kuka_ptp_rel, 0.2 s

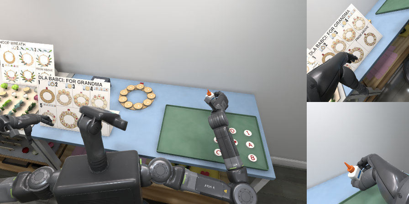R joints 132 115 -90 123 52 -50 90, 463 -556 158, 82 16 -55, 40 -85 34, 38, tips 15 19 125, 20 72 125, 4 72 125, -12 71 121, -28 69 109. L joints 104 96 -40 130 120 -85 6, 339 308 146, 3 -3 -100, -79 61 -4, 96, tips 15 12 123, 21 -106 124, 4 -106 125, -13 -107 122, -28 -104 102. Torso joints 106. Base. Camera -246 -168 880, 70 -7 -71, -11 -99 -1

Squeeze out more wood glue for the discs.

R: PTP_REL {A1 2.71, A2 -0.82, A3 -2.92, A4 -1.08, A5 -9.76, A6 -9.82, A7 17.55}
R: GRIP(22.8)
L: PTP_REL {A1 -0.16, A2 0.01, A3 -0.14, A4 0.00, A5 -0.12, A6 0.16, A7 -0.09}
